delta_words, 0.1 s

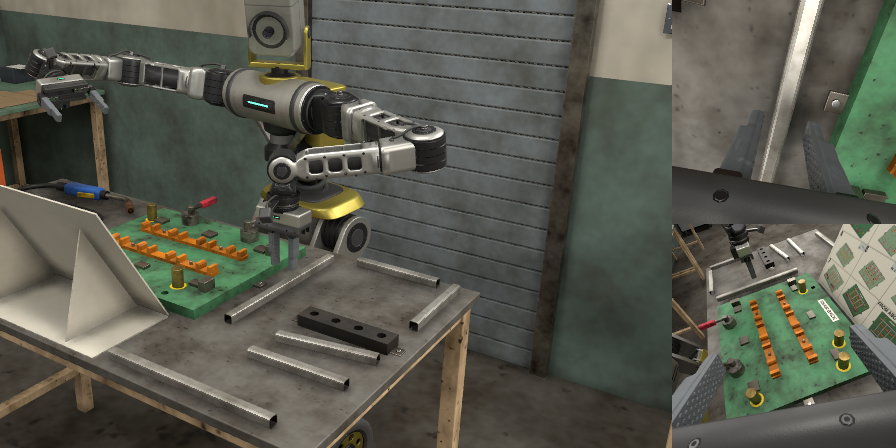R -603 422 1785, 65 42 -64, -70 0 -71, 110. L -98 657 1458, 0 100 0, -84 0 55, 36. Base. Camera 726, 1 36 93, 100 -2 0

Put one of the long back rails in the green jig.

R right 0 L down 28 tipaway 0 B500500500
